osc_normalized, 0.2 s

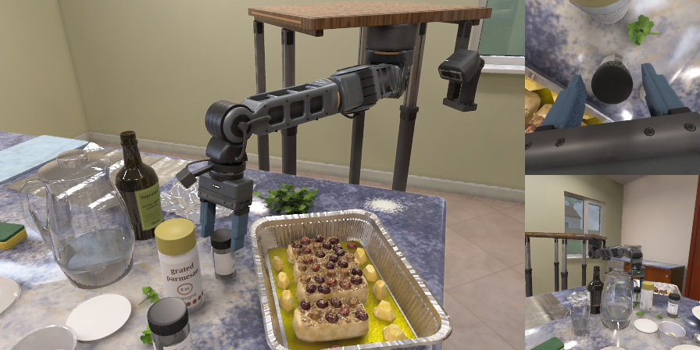R 794 -626 96, 12 -16 -98, -79 -62 1, 68. Camera 1432 -697 528, -88 22 -43, 25 97 -4

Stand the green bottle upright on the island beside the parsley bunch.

[0.000, 0.003, 0.134, 0.000, 0.000, 0.000, -0.44]
